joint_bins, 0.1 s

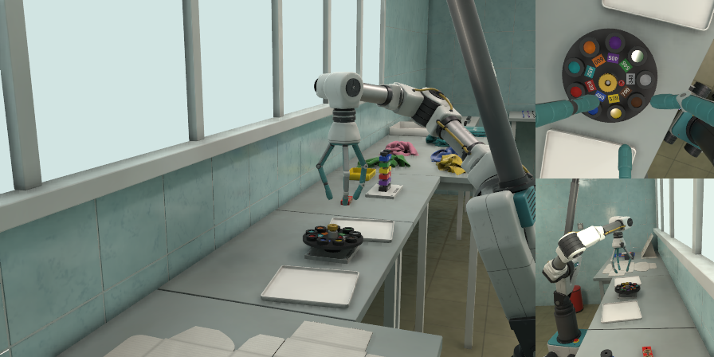R joints 144 36 -98 97 -60 100 63, 518 -80 987, 0 1 -100, -100 1 0, 63, tips 0 -38 199, 33 19 200, -33 19 200. Torso joints 130. Base. Camera -80 1295 1361, 51 -84 -21, -86 -51 -2

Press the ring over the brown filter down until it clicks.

128 128 128 128 128 128 128 93 128 128 128 128 128 128 128 128 128 128 128 128 128
